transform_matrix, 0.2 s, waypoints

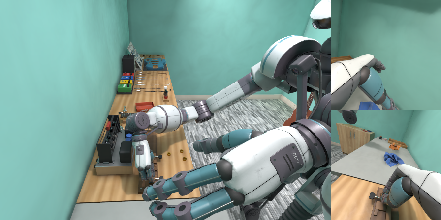R 663 -80 60, -25 9 -96, 28 96 2, 0, tips 22 42 153, 25 70 155, 9 55 82. L 660 297 506, 60 -57 -56, -71 -70 -5, 119, tips 21 14 152, 30 -130 154, 6 -130 154. Base. Camera 737 508 738, -18 -85 -49, -98 20 3
right matrix: -0.928 0.280 -0.247 0.663 0.266 0.960 0.090 -0.080 0.262 0.018 -0.965 0.060; gripper: 0.000; thumb: 0.022 0.042 0.153; index: 0.025 0.070 0.155; middle: 0.009 0.055 0.082
left matrix: 0.369 -0.708 0.602 0.660 -0.427 -0.704 -0.567 0.297 0.826 -0.047 -0.562 0.506; gripper: 0.119; thumb: 0.021 0.014 0.152; index: 0.030 -0.130 0.154; middle: 0.006 -0.130 0.154
base: 0.000 0.000 0.000

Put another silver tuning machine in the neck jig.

right matrix: -0.936 0.279 -0.216 0.661 0.258 0.959 0.120 -0.081 0.241 0.056 -0.969 0.057; gripper: 0.001; thumb: 0.022 0.047 0.152; index: 0.025 0.066 0.154
left matrix: 0.374 -0.706 0.601 0.660 -0.427 -0.707 -0.564 0.298 0.823 -0.046 -0.566 0.506
